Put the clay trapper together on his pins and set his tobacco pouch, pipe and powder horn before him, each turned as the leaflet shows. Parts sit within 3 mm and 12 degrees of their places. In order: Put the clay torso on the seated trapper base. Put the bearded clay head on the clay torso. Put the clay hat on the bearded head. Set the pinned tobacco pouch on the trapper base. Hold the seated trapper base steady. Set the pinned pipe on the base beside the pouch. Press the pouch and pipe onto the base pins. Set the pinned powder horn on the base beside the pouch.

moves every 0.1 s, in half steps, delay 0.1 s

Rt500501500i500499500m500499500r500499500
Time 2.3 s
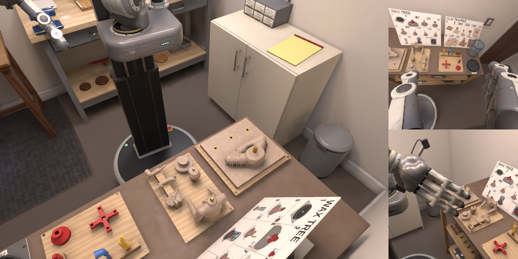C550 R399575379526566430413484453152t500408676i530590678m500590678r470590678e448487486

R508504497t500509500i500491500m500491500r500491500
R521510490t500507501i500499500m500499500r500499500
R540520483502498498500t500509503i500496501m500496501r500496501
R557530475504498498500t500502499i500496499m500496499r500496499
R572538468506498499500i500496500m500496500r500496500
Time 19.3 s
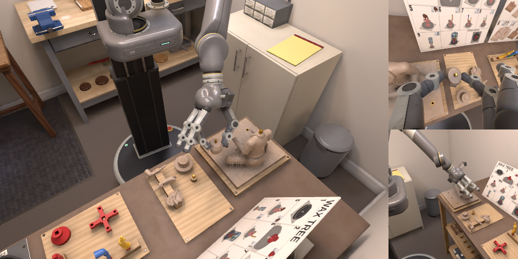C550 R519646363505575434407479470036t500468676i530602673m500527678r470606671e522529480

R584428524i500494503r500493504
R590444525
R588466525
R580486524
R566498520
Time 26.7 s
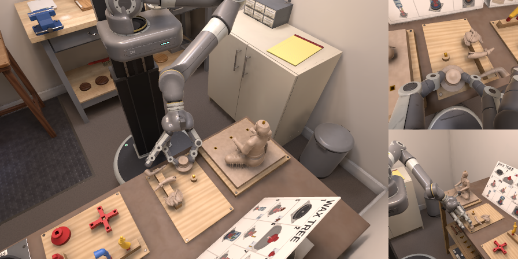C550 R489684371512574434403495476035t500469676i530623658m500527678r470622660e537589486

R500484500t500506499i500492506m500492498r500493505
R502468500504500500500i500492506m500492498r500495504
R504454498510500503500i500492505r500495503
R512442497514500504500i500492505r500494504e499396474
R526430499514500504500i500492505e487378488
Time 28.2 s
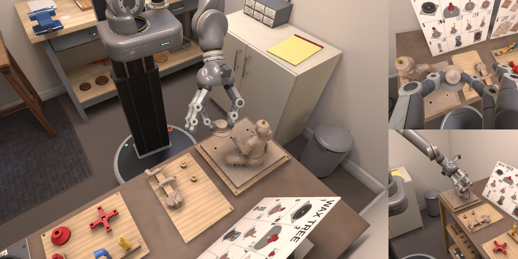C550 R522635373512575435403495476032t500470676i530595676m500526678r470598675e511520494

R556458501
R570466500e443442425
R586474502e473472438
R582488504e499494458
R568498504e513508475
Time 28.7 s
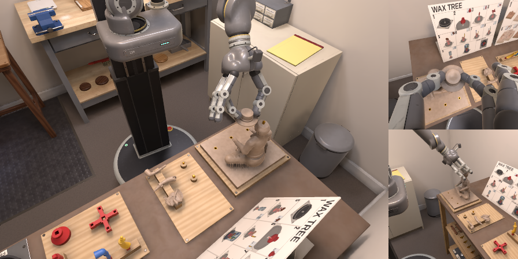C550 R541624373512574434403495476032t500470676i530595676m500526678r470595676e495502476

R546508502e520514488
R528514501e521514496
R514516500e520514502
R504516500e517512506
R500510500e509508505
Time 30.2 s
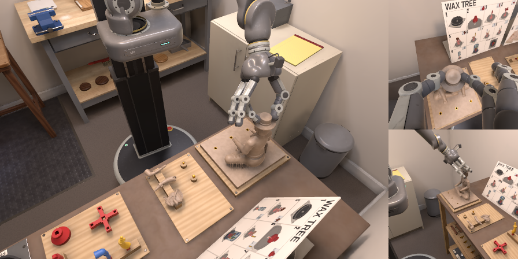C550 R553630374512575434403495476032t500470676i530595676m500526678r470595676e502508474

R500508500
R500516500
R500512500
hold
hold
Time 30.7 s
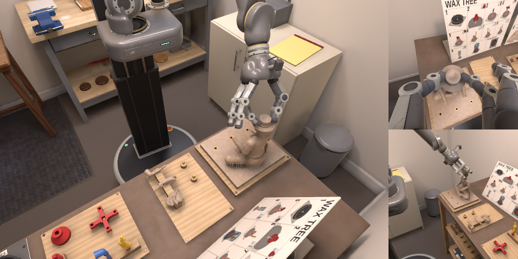C550 R553632374512574434403495476032t500470676i530595676m500526678r470595676e504509474

hold
R500502500498500500500t500504499m500494499
Rt500501500m500498500
R500502502498500500500t500499500m500501500
R498502500498500500500t500497500m500502500
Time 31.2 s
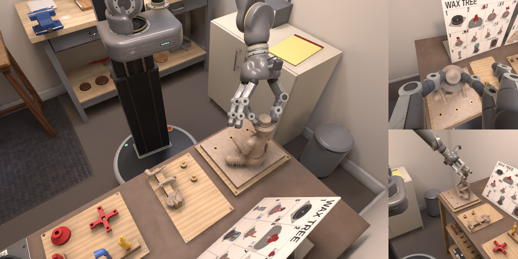C550 R553632374513574434403495476033t500470676i530595676m500527678r470595676e505510476

R500502500498500500500t500496500m500503500
R500498502498500500500t500495500m500504500
R495486511498500500500t500488500i500514493m500512500r500514493
R487474523t500484500i500517491m500516500r500517491
R476460533t500487500i500517490m500514500r500517490
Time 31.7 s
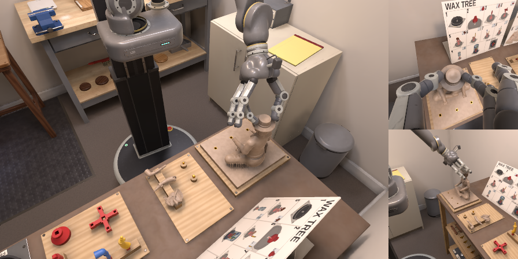C550 R552631375513573432403495476045t500464676i530598675m500532678r470597675e505510479

R458456531i500516489r500516489
R430472498i500513490r500513490
R408494461i500509492r500510492
R409514449i500505496
R423524454e572566553
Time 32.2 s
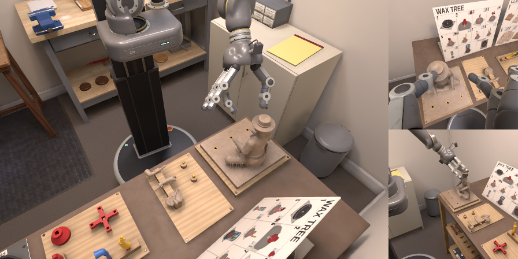C550 R537624376513573432403495476071t500452676i530622659m500546678r470622659e494503483

R431528457500502500500e582578536
R433538452e586584504
R428554447500502498500e591598481
R430566445e592610457
R428574445500500498500e585614434
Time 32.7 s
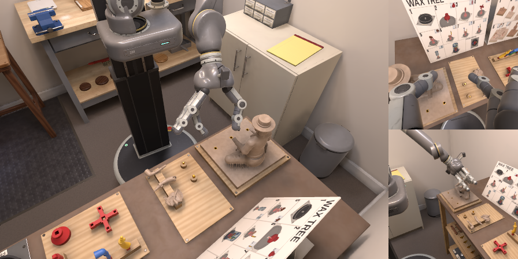C550 R517634363513573433403496477071t500452676i530625657m500546678r470624657e517525488

R426576443500500496500e571612414
R427578441500502496500
R428578443
R432578447502500498500
R437576454502502496500
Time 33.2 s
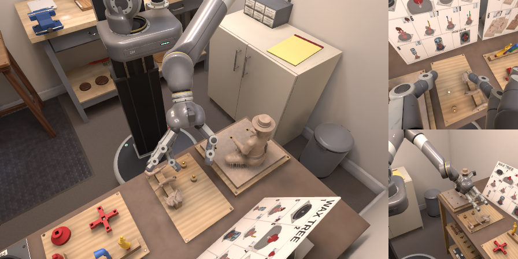C550 R497655347514573433402498478071t500452676i530625657m500546678r470624657e535555465

R446572461
R461562471
R474552481
R483540490
R491526495
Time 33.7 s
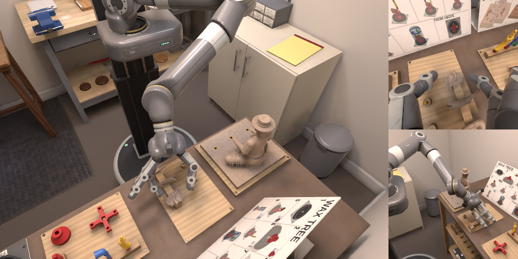C550 R484673337515573434402500479071t500452676i530625657m500546678r470624657e535576444

R496514500
hold
hold
hold
R500510500
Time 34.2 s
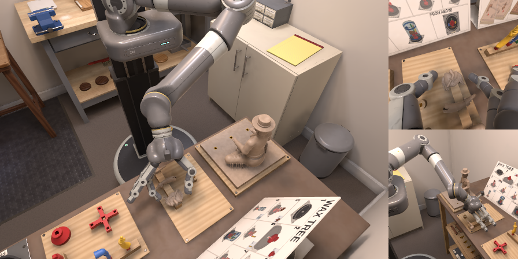C550 R483677336515573433402500479071t500452676i530625657m500546678r470624657e535580443

R500522500
R500530500500498498500
R500532500
R498526500
R500518500
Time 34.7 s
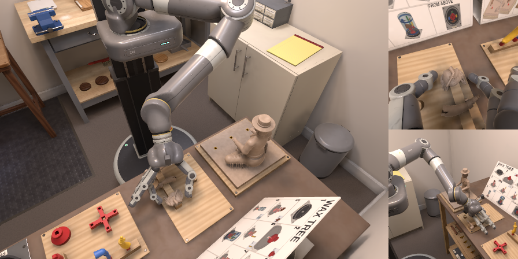C550 R483684336516573434402501478071t500452676i530625657m500546678r470624657e535585442

hold
R500502500
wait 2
Rt500508500m500492500
Rt500512500m500488500
Rt500504500m500498500
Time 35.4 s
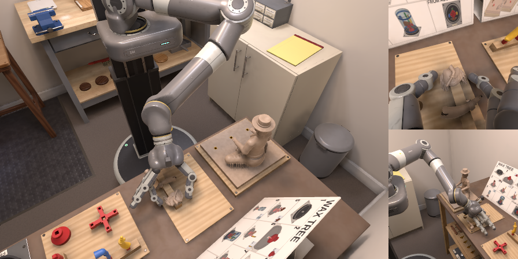C550 R483685336516573434402501478069t500452676i530625657m500545678r470624657e535587441

Rt500503499i500499501m500495499r500499501
Rt500506498i500496504m500488497r500494505
Rt500511498i500492507m500481496r500493506
Ri500492507r500492506
Rt500512498i500492507m500481496r500492506
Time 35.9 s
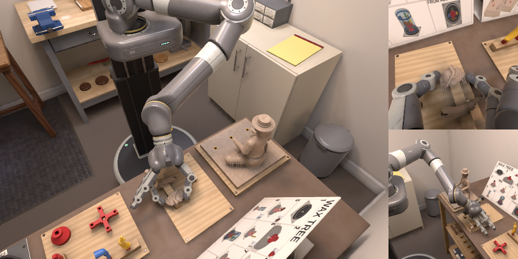C550 R483685336516573434402501478057t500459676i530621660m500539678r470620661e535587441

R500494500i500491506r500492506
R500486500t500512498i500493505r500492505
R500478502i500496503r500492505
R500474500r500492505
R502460502r500492505
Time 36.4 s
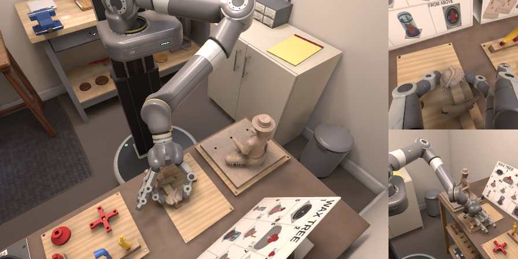C550 R483683336516573434402501478056t500459676i530606671m500538678r470608670e535585442

R501440506i500501499r500492504
R513440528
R533460564
R547480592i500497502r500496501
R552494605
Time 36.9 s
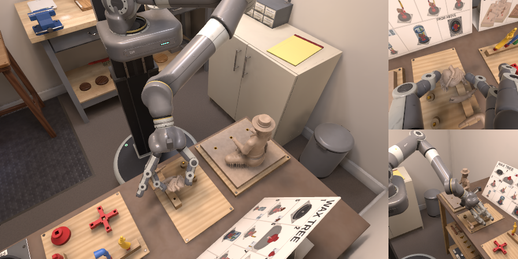C550 R486670343516573434403501478056t500459676i530608670m500538678r470598675e536572451

R554502605
R556506603
R562508600i500500499
R571512593
R580516586i500499500e461484620
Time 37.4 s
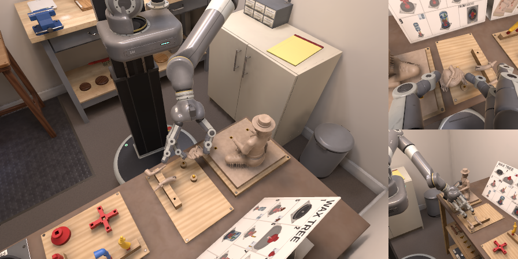C550 R502670372516573433402501478056t500459676i530604672m500538678r470594676e535565487

R585518577502500500500i500495503e457506624
R587520567i500493504e457522608
R580518554e462520578
R569516545e472502545
R556514535e483494526
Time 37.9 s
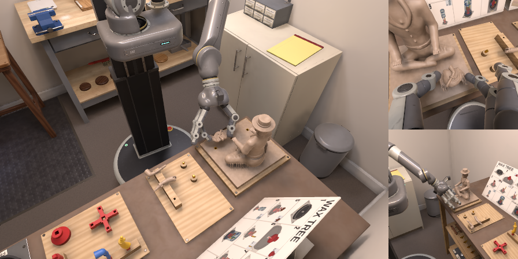C550 R525675392516573434402501478056t500459676i530598675m500538678r470594676e524566517

R541514525e490502517
R526516517e495510509
R513518510
R506518503
R500514500
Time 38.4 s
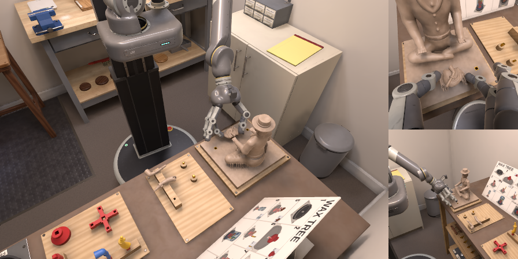C550 R535679399516573434402501478056t500459676i530598676m500538678r470594676e521567522

hold
hold
hold
hold
R500502500
R502504500
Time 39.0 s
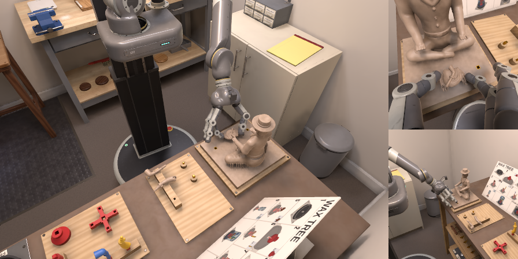C550 R535681399516574434402501478056t500459676i530598676m500538678r470594676e521569522

R502506498
R500506498
R498506500
R500504500
hold
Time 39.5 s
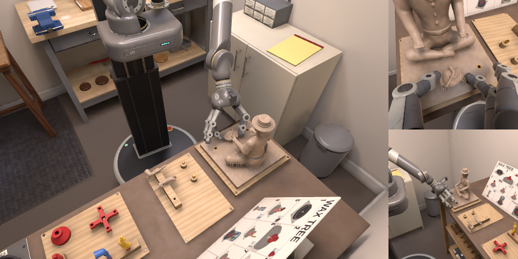C550 R535683399516574434402501478056t500459676i530598676m500538678r470594676e522570522

R500502500
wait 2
Rt500506499m500491499
R500502500498500500500t500499500m500499500
Rt500498500m500501500
R500502500498500500500t500497500m500503500
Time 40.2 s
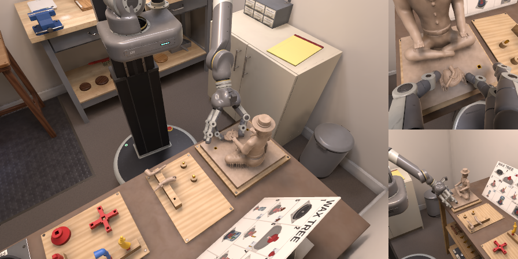C550 R535683399515573434402501478057t500459676i530598676m500539678r470595676e521571522

Rt500496500m500504500
R500502500498500500500t500494500i500508496m500506500r500509496e492520517
R500502500496500498500t500493500i500515491r500515492e489526521
R500500500t500493500i500520487m500505500r500521488e492518515
R498490500t500496500i500517488r500517489e493504511
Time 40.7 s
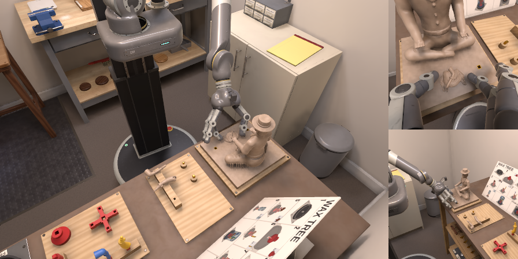C550 R535683399516571432402501478068t500453676i530605672m500544678r470602672e520574525

R496480500t500499500i500512491r500513491e496484503
R492468501t500501500i500507494r500509493
R486460500m500500501r500506495
R484462502i500503497m500499500
R484472502i500503497m500499500r500502498
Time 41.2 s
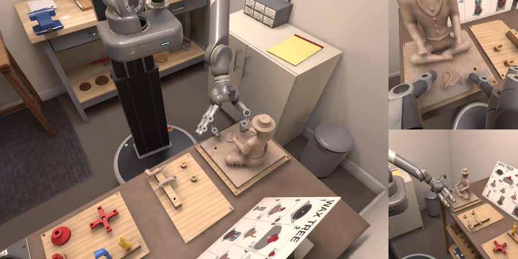C550 R534676399516571432402501478074t500450676i530622660m500547678r470623659e518569527

R490486501i500503497e498482498
Ri500504496
hold
hold
R485496494502506500500t500504500i500503497m500496500
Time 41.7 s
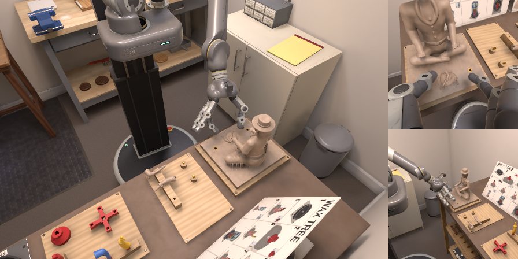C550 R531673399516571432402501478073t500450676i530622660m500547678r470625657e517565527

R465492488504514500500t500512500m500488500
R444490479508522501500t500512500m500488500
R427488471510528501500t500512500m500488500
R412486461512536499500t500503500m500499500
R403486454516542500500t500504500i500503497m500494499r500498502
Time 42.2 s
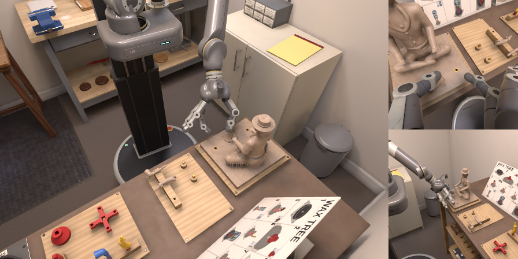C550 R519670395505575434400502494050t500461676i530621661m500535678r470625657e521555516

R407490449516542502500t500503500i500504496m500497500r500501500
R418492448514540502500t500505500m500495500e505426356
R429492455512534499500t500505500e491438370
R444494463510526501500t500504499i500504497m500495499r500498501e482444381
R454498466508522501500t500502500i500505496m500499500r500500499
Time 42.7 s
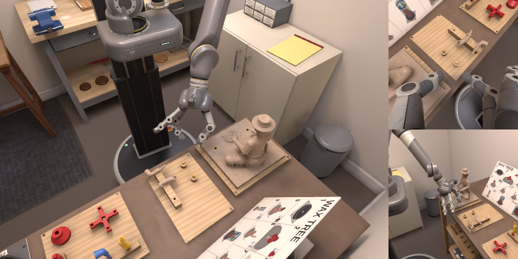C550 R495668382483583446405501531039t500467676i530620661m500529678r470624657e525535480

R460498467508522501500t500503499i500503497m500495499r500500499
R459498469508522501500t500500501i500502498m500502501r500505496
R457498469506522499500i500502498r500505496
R457498469506520499500i500504496
R459498469508520501500m500501500r500503497
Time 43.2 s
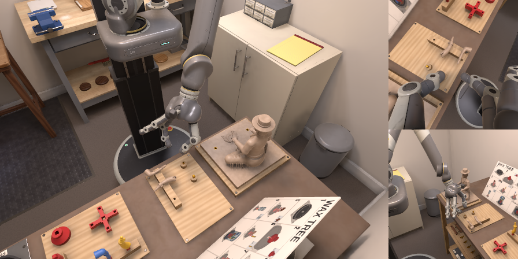C550 R483668373472586457414498550036t500469676i530622660m500528678r470622660e515522450

R457498469508520501500i500504496
R454502466508522499500i500503497
R450508464508524499500
R446512461510524499500
R452522464508520499500
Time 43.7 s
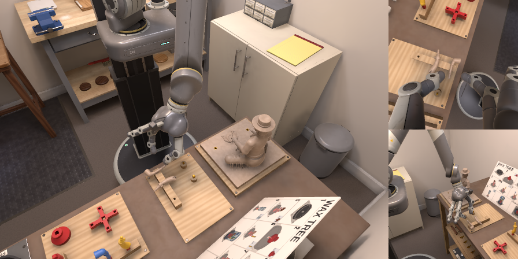C550 R470668364464588469426493567037t500468676i530621660m500529678r470625657e496516424

R459528471506516499500i500503497
R474528483504510500500
R487522492
R494512497500502500500i500503497
hold
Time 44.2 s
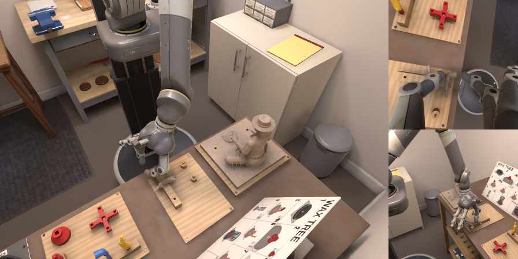C550 R461675358461590479435489575037t500468676i530620661m500529678r470625657e489521410

R500500500i500503497
Ri500503497
R500502500i500506495
R500510500
R500520500i500508493
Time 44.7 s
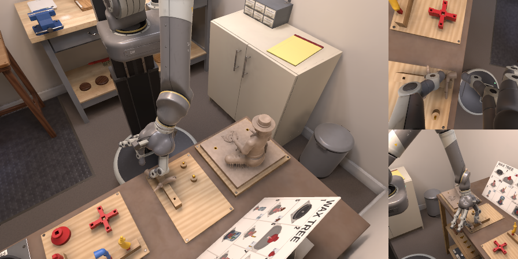C550 R461676358461590479435489576037t500468676i530620661m500529678r470625657e489522410

R500528500i500503497
R502530500
R500524500
R500516500
R500510500
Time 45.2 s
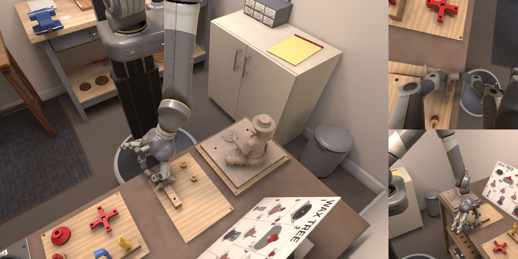C550 R461683358461590479435489576037t500468676i530624657m500529678r470625657e493528407

hold
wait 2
Rt500509500m500492500
Rt500502499m500498499
Rt500506498i500497502m500493498r500497502
Rt500506500i500501500m500495500r500501500
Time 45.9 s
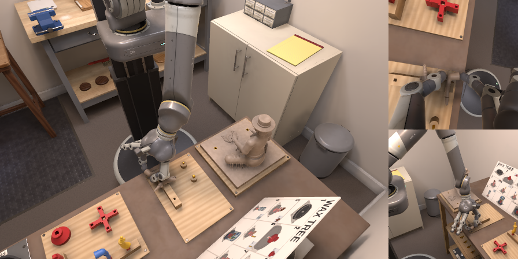C550 R461683358461590479435489575029t500473676i530624657m500525678r470625657e494529407

Rt500504500i500501499m500497501r500501499
Rt500499500i500502499m500500501
Rt500503498i500497503m500493497r500497503
Rt500508497i500493506m500486494r500493506
Rt500510497i500493506m500485494r500493506
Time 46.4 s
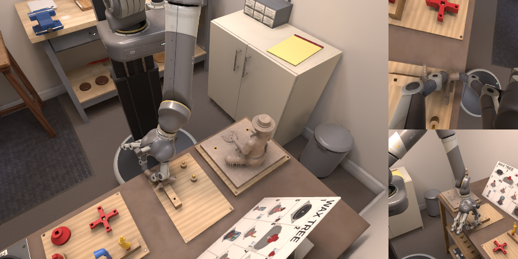C550 R461683358461590479435489576025t500474676i530624657m500523678r470624657e494529407

Rt500511497i500492506m500485495r500492506
Ri500492506r500492506
Ri500492506r500492506
Ri500492505r500492505
R500500500500500498500i500492505r500492505
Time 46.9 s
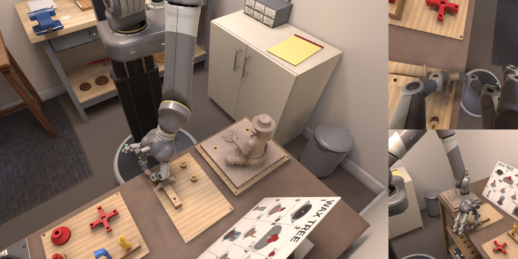C550 R461683358461590479435489576022t500476675i530612667m500521677r470612667e494529407

R500498500502500496500i500492505r500492505
R498494500502500496500i500492505m500485495r500492505
R498488500r500492504
R500482502
R500476502
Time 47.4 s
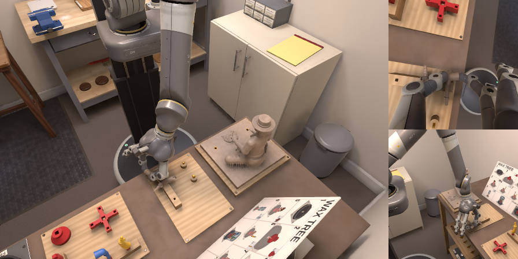C550 R461682358463591480435490575022t500476675i530601674m500521677r470600674e491527406

R504468502r500497501
R513454508500494500500
R533454524500484500500
R561472546498470500500
R581492560498458502500e552484571
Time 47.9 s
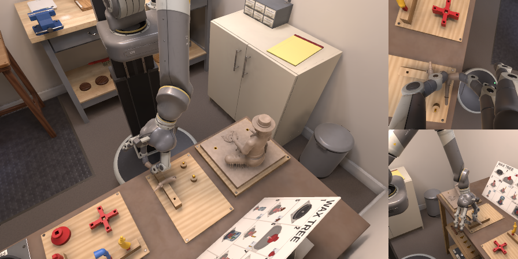C550 R464672360465591478431490571022t500476675i530599675m500521677r470595676e487518413

R587500563496454502500e547490564
R585502563496456502500e536492555
R583504562498454500500e535494557
R585504561498452500500e537498561
R589504563496450500500e530498556
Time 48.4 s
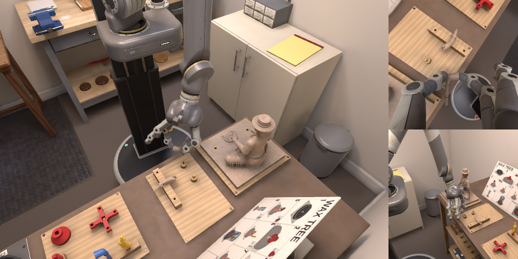C550 R488671377477590462407491536022t500476675i530599675m500521677r470595676e499514430

R591502565496448500500e524498551
R591502565496448500500e519498545
R593502566496448500500e514500534
R593502566496448500500
R591502563496448500500
